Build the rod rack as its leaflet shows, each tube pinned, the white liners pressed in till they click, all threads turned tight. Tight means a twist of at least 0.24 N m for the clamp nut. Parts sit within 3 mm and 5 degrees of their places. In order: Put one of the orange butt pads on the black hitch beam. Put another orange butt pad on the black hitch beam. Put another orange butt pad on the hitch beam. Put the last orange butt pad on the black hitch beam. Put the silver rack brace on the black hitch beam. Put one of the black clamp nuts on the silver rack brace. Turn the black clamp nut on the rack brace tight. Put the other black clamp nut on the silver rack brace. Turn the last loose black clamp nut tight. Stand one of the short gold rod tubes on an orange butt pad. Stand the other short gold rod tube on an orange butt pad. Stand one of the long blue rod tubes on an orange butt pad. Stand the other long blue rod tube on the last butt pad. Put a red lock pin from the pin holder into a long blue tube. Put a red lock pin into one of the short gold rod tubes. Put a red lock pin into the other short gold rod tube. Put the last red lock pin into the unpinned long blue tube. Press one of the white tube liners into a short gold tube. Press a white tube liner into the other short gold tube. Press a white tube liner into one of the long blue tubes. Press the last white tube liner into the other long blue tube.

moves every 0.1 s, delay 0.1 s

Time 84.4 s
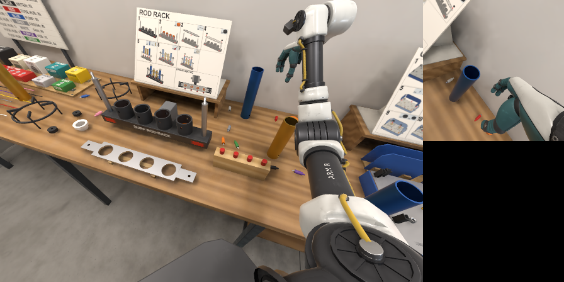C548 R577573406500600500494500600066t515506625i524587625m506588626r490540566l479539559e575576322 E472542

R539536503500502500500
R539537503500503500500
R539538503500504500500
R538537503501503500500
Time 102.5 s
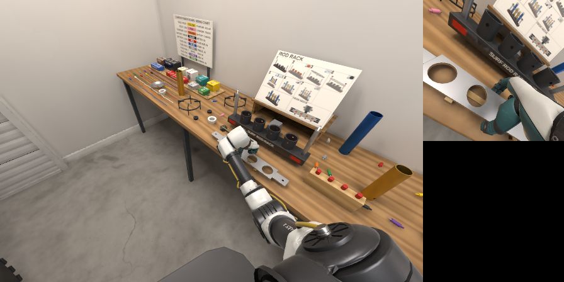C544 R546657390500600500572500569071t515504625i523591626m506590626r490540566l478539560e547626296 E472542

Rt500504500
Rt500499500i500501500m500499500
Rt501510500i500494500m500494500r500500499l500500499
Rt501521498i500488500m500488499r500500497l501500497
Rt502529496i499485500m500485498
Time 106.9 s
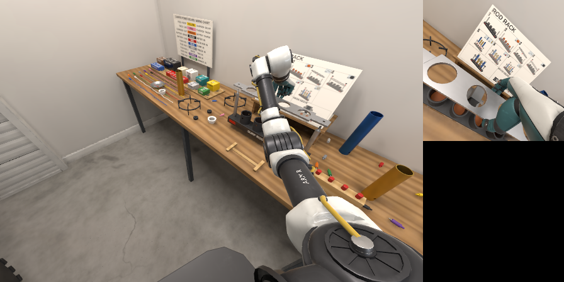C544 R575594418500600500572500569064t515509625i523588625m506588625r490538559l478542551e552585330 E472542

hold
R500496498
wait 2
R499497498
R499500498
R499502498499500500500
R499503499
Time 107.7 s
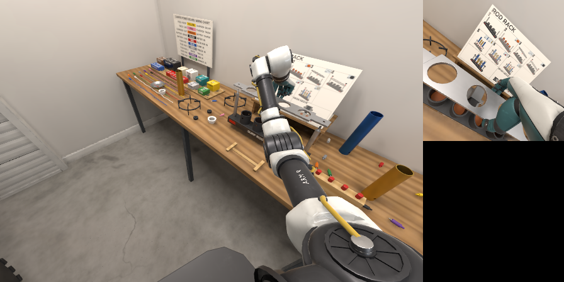C544 R575594418500600500572500569064t515509625i523588625m506588625r490538559l478542551e552585330 E472542

R500502499
R500503498
R500503498
R499503498
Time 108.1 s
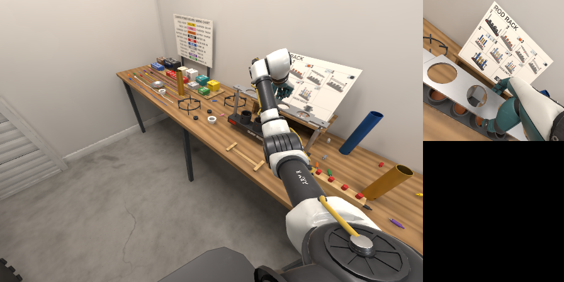C544 R575597418500600499572501569064t515509625i523588625m506588625r490538559l478542551e552586329 E472542

R499503498
R499504498
R500503498
R500502498
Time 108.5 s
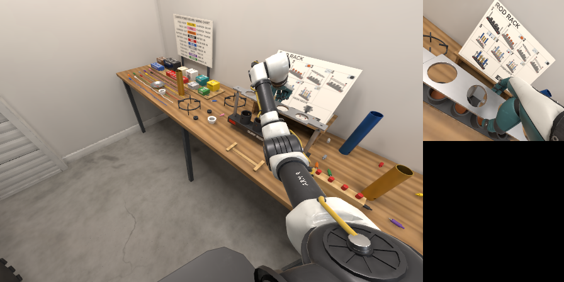C544 R575599418500600499572501569064t515509625i523588625m506588625r490538559l478542551e552587329 E472542

R500502498
R499503498
R499503498499500500500
R499503498
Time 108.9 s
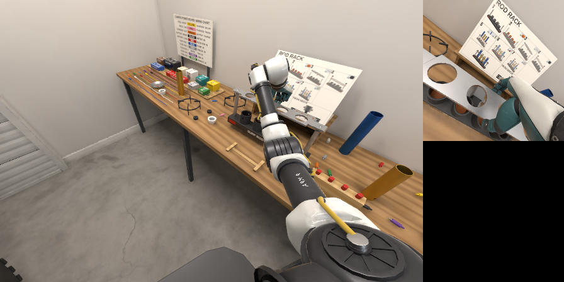C544 R575601418500600499572501569064t515509625i523588625m506588625r490538559l478542551e553588328 E472542

R499503498
R500504497
R500503498
R500500498
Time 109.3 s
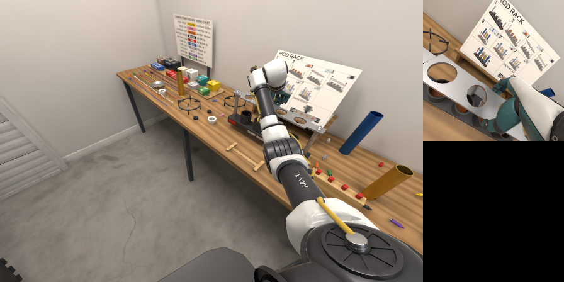C544 R575604418500600498572501569064t515509625i523588625m506588625r490538559l478542551e553589328 E472542

R500497498
R500496498500500500500
hold
R499497498
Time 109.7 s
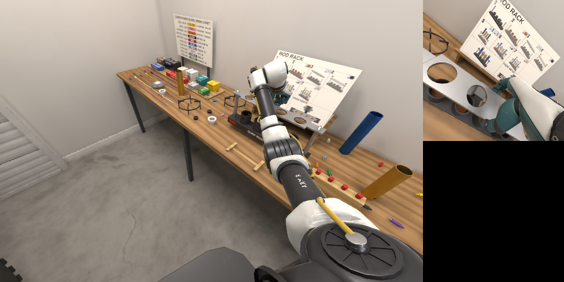C544 R575604418500600498572501569064t515509625i524588625m506588625r490538559l478542551e553589328 E472542

R499497498
hold
R499498498t501524497i499488500m500488499
Rt500509500i500495500m500495500
Rt500499500i500501500m500501500
Rt500497500i500503500m500503500
Rt500496500i500505500m500505500
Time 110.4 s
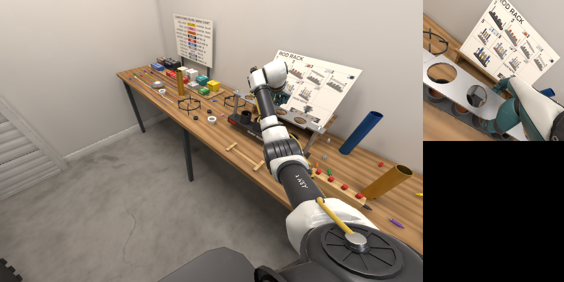C544 R575604418500600498572501569067t515507625i524589625m507590625r490538559l478542551e553589328 E472542

Rt500490500i500508500m500508500r500500502l500500502
Rt500492500i500505500m500505500r500501505l501498505
Rt500495500i500501500m500501500l500498503
Ri500498500m500498500l501498505
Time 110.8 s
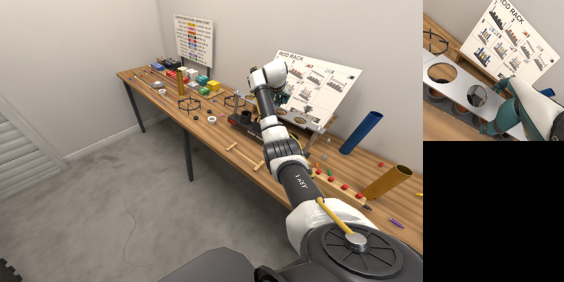C544 R575604418500600498572501569083t515498625i524597625m507597625r490538562l478541554e553589328 E472542

Rt500501500i500498500l500499504
Rr500501501
Rr500501501
R500495498r500501501l501500501
R500483498r500501501
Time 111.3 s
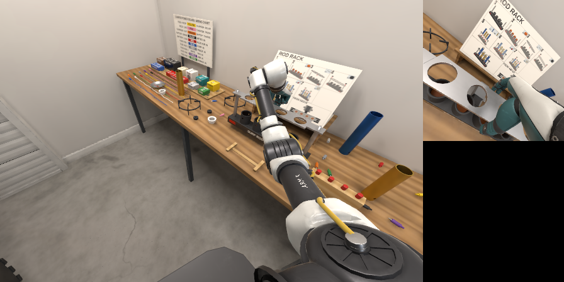C544 R575604418500600498572501569081t515499625i524594625m507595626r490539564l478539559e553589328 E472542

R500467499r500501501
R499451499
R499445498
R499458497
